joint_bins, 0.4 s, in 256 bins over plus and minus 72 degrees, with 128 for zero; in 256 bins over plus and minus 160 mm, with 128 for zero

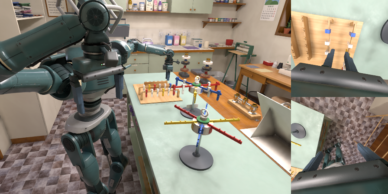R joints 147 70 -111 110 -60 114 -117, 331 -344 1290, -1 0 -100, -35 -94 0, 110. L joints 83 107 -95 81 -86 79 3, 234 679 1010, -1 -1 -100, 49 -87 0, 32. Torso joints 494. Base. Camera 602 -693 1511, -34 83 -44, 92 39 3

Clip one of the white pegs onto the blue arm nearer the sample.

128 128 128 128 128 128 128 255 125 122 113 106 141 113 117 74 128 128 128 128
